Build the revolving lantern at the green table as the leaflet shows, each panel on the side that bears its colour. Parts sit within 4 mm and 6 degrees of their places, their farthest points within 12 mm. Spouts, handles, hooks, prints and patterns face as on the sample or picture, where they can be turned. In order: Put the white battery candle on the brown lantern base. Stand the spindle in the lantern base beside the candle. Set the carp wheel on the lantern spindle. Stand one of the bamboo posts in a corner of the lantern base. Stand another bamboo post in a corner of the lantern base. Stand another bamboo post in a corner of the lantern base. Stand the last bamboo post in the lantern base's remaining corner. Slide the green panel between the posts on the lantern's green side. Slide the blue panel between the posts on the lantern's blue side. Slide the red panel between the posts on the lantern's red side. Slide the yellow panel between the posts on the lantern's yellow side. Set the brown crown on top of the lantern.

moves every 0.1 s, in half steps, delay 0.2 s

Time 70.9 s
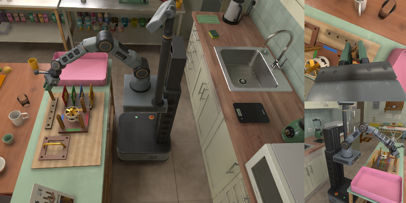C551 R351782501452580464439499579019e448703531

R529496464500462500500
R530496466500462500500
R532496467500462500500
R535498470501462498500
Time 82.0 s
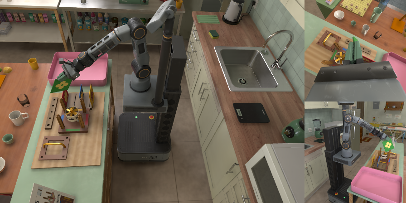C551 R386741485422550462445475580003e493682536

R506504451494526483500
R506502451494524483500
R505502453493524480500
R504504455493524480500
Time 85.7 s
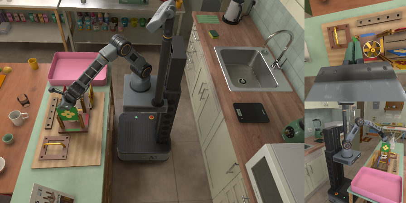C551 R389771454440580494490500599004e471695509

R502564501
R500546500
R500530500
R501514503
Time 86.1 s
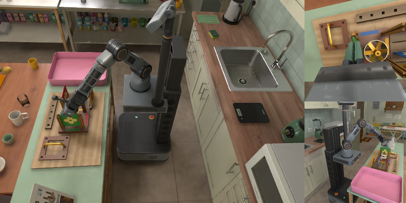C551 R389785454440580494490500599004e468698505

hold
R500502500500500500509
R500502500
hold
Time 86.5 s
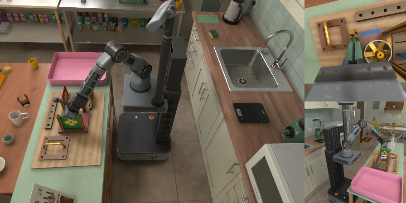C551 R389789454440580493490500599004e467699504

hold
hold
R500502500500500500514
hold
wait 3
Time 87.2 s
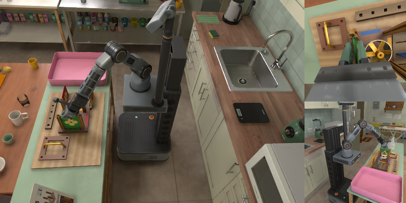C551 R389789454440580493490500599018e467700504

hold
R500478500
R499458502500500500510
R500444506500492504500
R500440513501484509500
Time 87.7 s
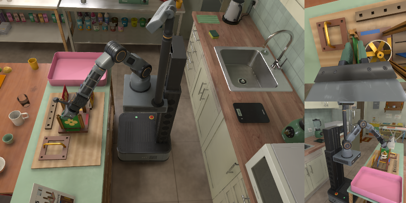C551 R389786454440580493490500599018e468698506

R503460525502474511500
R505484532504468512500
R506498536505466510500
R507502539505464508500
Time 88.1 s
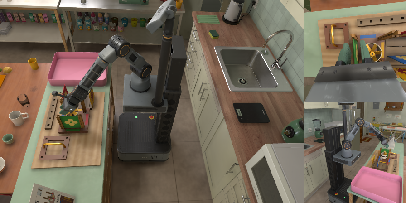C551 R389776458436576485475498597028e473692513

R509504540506464507500
R509504540504464506500
R508504541504462506500
R510504542505462504500
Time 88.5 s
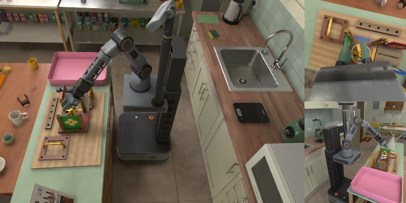C551 R391777465437573472453492588028e475689519

R510504542503464503500
R511506545504464501500
R512506547504464500500
R513506545504464500500
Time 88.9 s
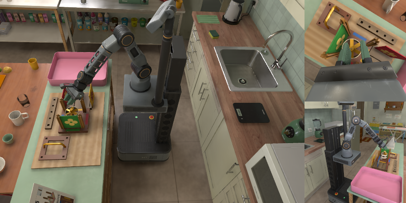C551 R393778476446571456427487568028e476687527

R513506545503462499500
R511506545503462497500
R511506545504464495500
R513506545504464495500
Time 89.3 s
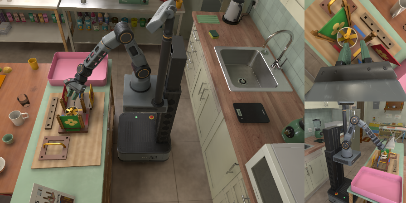C551 R396779486461573444411486544028e475686532

R513506545505464493500
R512506543505464493500
R512508541505464491500
R513510539505466491500
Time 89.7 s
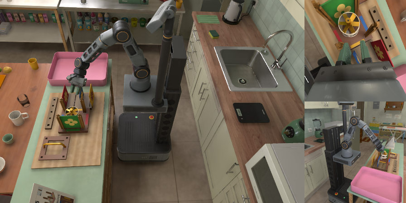C551 R399780496481576438402489517028e471688536

R511520532506472489500
R509528522504480489500
R503526510501490492500
R501520503
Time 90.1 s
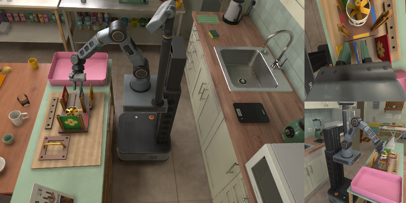C551 R402783504501580439400496493028e464691538

R500510500
hold
R500500500
hold
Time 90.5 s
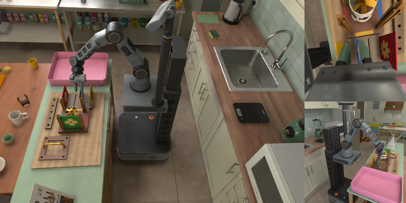C551 R402787504505579439400499490028e462692538

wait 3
R500518500
R502534501502500501486
R502538501
R500532500
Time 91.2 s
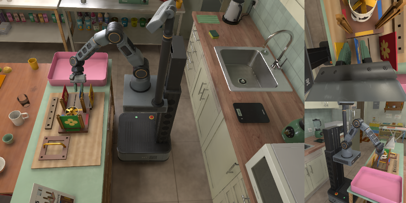C551 R402788504505579440400499490028e461693538

R500520500
hold
hold
R500498500500500500486
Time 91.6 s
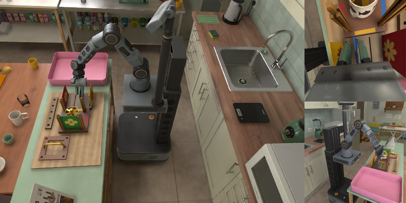C551 R402795504505580440400499490015e458695537

hold
hold
hold
hold
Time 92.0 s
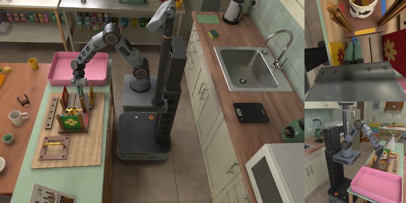C551 R402795504505580440400499490003e458695537

hold
R499480502
R500458500
R499436497
R496422492
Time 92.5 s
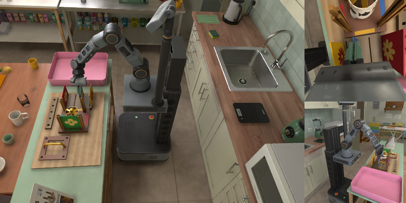C551 R402791505505580440400499491003e461693538

R491410479
R481404465
R473412447499498497500
R467424434
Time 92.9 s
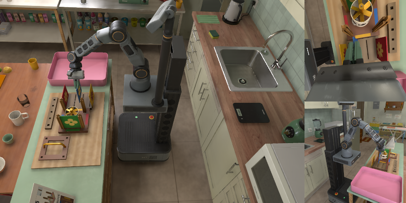C551 R400771500504580440400499490003e469688537

R462434424501500498500
R460440419
R458442418
R458442418
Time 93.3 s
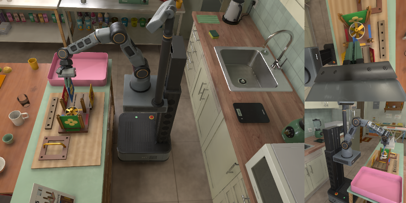C551 R392756484506581441401500490003e467690531

R458442418
R461452421
R469488439
R480522463
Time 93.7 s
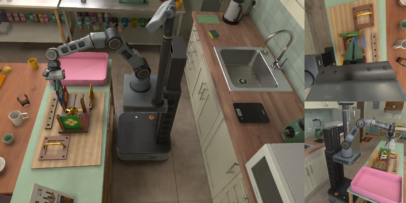C551 R383743466506581441401501490003e458697524

R489528483
R497520497
R500510500
hold
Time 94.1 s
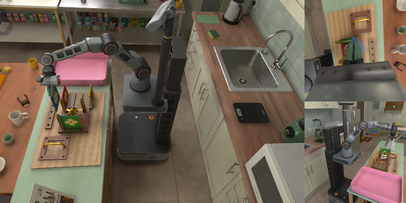C551 R380748461506580441401500490003e455700521

hold
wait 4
R500504500500500500509
R500508500
R500514500
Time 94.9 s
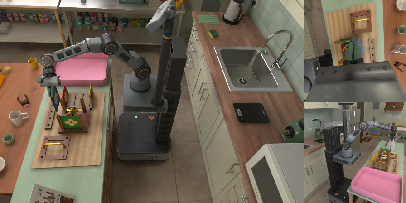C551 R380749461506580441400500490003e455700521

R502518501
R502522501
R500522500500500500509
R500522500
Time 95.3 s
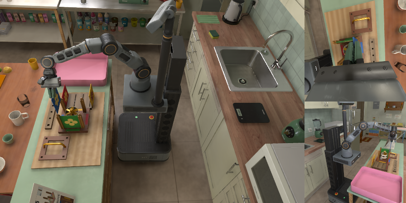C551 R380753461506580441400500490003e454700521

R500520500
R500512500500500500509
hold
hold
